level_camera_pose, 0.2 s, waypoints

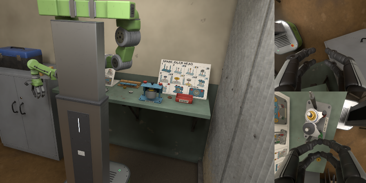R -396 477 1517, 0 100 0, -7 0 -100, 10, tips 18 -13 146, 18 13 146, -18 5 143, -18 -6 143. L -766 638 1407, 0 100 0, -80 0 59, 24, tips 19 20 146, 18 -20 147, -18 -20 147, -18 19 147. Base. Camera 626, 2 37 93, 100 -4 0
R401619629500600500493500400010t500500500i500500500m500500500r500500500 L308659602500600500420500559024t500500500i500500500m500500500r500500500 B500500500

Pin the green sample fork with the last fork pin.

R401620629500600500493500400000t500510496i500485493m500492496r500508496 L308659602500600500420500559023t499500500
